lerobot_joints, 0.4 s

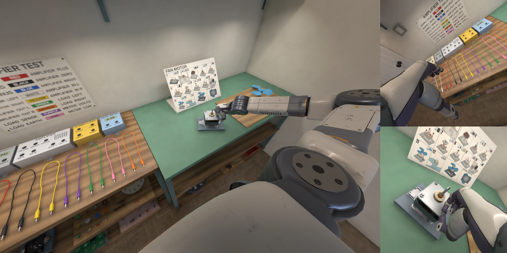R joints 84 94 -109 110 42 -37 65, 470 -517 81, 10 2 -99, 93 -36 9, 2, tips 18 33 107, 19 56 109, 6 43 74, -10 40 66, -21 40 59. L joints 94 96 -55 126 94 -90 31, 380 400 386, 0 0 -100, -100 0 0, 96, tips 15 12 123, 21 -106 124, 4 -106 125, -13 -107 122, -28 -104 102. Torso joints 699. Base. Camera 114 -47 611, 55 -40 -73, -59 -81 0
{"right_j1.pos": 84.1, "right_j2.pos": 94.4, "right_j3.pos": -108.8, "right_j4.pos": 110.0, "right_j5.pos": 42.0, "right_j6.pos": -36.9, "right_j7.pos": 65.3, "right_grip.pos": 2, "right_thumb_x.pos": 17.6, "right_thumb_y.pos": 33.2, "right_thumb_z.pos": 107.1, "right_index_x.pos": 19.0, "right_index_y.pos": 56.1, "right_index_z.pos": 108.8, "right_middle_x.pos": 6.3, "right_middle_y.pos": 43.4, "right_middle_z.pos": 74.1, "right_ring_x.pos": -9.7, "right_ring_y.pos": 40.2, "right_ring_z.pos": 66.0, "right_little_x.pos": -21.0, "right_little_y.pos": 39.6, "right_little_z.pos": 59.2, "left_j1.pos": 94.1, "left_j2.pos": 96.0, "left_j3.pos": -55.0, "left_j4.pos": 126.4, "left_j5.pos": 94.0, "left_j6.pos": -89.9, "left_j7.pos": 31.4, "left_grip.pos": 100, "left_thumb_x.pos": 15.1, "left_thumb_y.pos": 12.0, "left_thumb_z.pos": 123.1, "left_index_x.pos": 21.1, "left_index_y.pos": -105.7, "left_index_z.pos": 124.2, "left_middle_x.pos": 4.0, "left_middle_y.pos": -106.2, "left_middle_z.pos": 125.3, "left_ring_x.pos": -12.5, "left_ring_y.pos": -106.9, "left_ring_z.pos": 121.5, "left_little_x.pos": -28.1, "left_little_y.pos": -104.4, "left_little_z.pos": 102.2, "t1.pos": 699.1, "forward.pos": 0.0, "left.pos": 0.0, "turn_left.pos": 0.0}

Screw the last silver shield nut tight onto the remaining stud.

{"right_j1.pos": 84.0, "right_j2.pos": 89.6, "right_j3.pos": -108.1, "right_j4.pos": 112.9, "right_j5.pos": 35.7, "right_j6.pos": -57.5, "right_j7.pos": 94.6, "right_grip.pos": 0, "right_thumb_x.pos": 18.5, "right_thumb_y.pos": 40.1, "right_thumb_z.pos": 104.3, "right_index_x.pos": 19.9, "right_index_y.pos": 51.4, "right_index_z.pos": 105.8, "right_middle_x.pos": 6.3, "right_middle_y.pos": 43.5, "right_middle_z.pos": 70.0, "right_ring_x.pos": -9.7, "right_ring_y.pos": 40.2, "right_ring_z.pos": 62.0, "right_little_x.pos": -21.0, "right_little_y.pos": 39.6, "right_little_z.pos": 55.9, "left_j1.pos": 94.0, "left_j2.pos": 95.9, "left_j3.pos": -55.0, "left_j4.pos": 126.3, "left_j5.pos": 93.9, "left_j6.pos": -89.9, "left_j7.pos": 31.4, "left_grip.pos": 100, "left_thumb_x.pos": 15.1, "left_thumb_y.pos": 12.0, "left_thumb_z.pos": 123.1, "left_index_x.pos": 21.1, "left_index_y.pos": -105.7, "left_index_z.pos": 124.2, "left_middle_x.pos": 4.0, "left_middle_y.pos": -106.2, "left_middle_z.pos": 125.3, "left_ring_x.pos": -12.5, "left_ring_y.pos": -106.9, "left_ring_z.pos": 121.5, "left_little_x.pos": -28.1, "left_little_y.pos": -104.4, "left_little_z.pos": 102.2, "t1.pos": 699.0, "forward.pos": 0.0, "left.pos": -0.1, "turn_left.pos": 0.0}
